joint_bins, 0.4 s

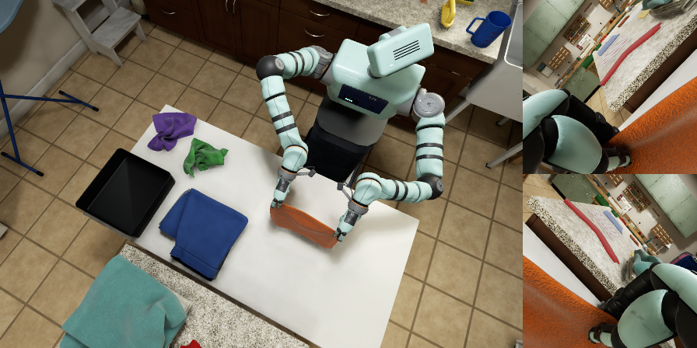R joints 134 51 -120 93 77 -52 103, 683 -118 1000, 29 -1 -96, 96 0 29, 0, tips 12 29 105, 18 41 105, 3 43 106. L joints 84 41 -41 91 64 -101 84, 685 110 1001, 29 0 -96, -96 0 -29, 0, tips 13 -31 105, 18 -44 106, 3 -43 106. Torso joints 159. Base. Camera 972 -49 2014, -34 -16 -93, -45 89 1

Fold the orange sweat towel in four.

129 128 128 125 129 129 126 0 128 128 128 128 128 128 128 128 128 130 127 129 126 127 129 126 0 128 128 128 128 128 128 128 128 128 128 128 128 128
